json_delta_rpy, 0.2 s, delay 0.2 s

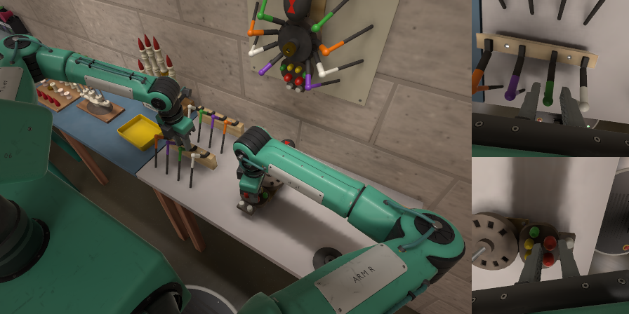R 478 -67 93, 1 0 -100, -97 -25 0, 24. L 501 221 125, 4 0 -100, -1 -100 0, 30. Base. Camera 103 -323 801, 50 41 -76, 56 -82 -8

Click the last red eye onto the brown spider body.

{"right": {"grip": 0.00}}
